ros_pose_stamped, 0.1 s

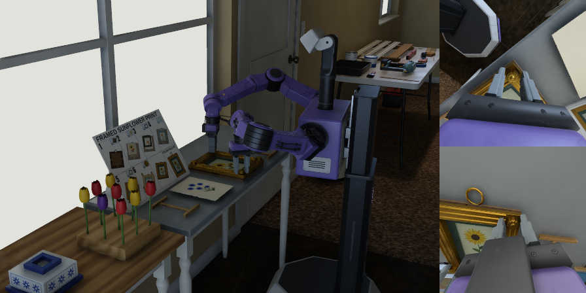R 547 -15 45, -1 0 -100, 19 -98 0, 34. L 347 192 45, 0 0 -100, 83 55 0, 34. Base. Camera -247 2170 881, 31 -89 -34, -94 -33 0
right_pose: {position: {x: 0.5467, y: -0.0152, z: 0.0449}, orientation: {x: -0.995, y: -0.096, z: 0.003, w: 0.002}}
right_gripper: {position: 0.0339}
left_pose: {position: {x: 0.3466, y: 0.1924, z: 0.0455}, orientation: {x: -0.472, y: -0.881, z: -0.001, w: 0.003}}
left_gripper: {position: 0.0338}
base: {forward: 0.0000, left: 0.0000, turn_left: 0.000}

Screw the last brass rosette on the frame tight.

right_pose: {position: {x: 0.5467, y: -0.0153, z: 0.0449}, orientation: {x: -0.999, y: -0.044, z: 0.003, w: 0.002}}
left_pose: {position: {x: 0.3466, y: 0.1924, z: 0.0455}, orientation: {x: -0.518, y: -0.856, z: -0.001, w: 0.002}}
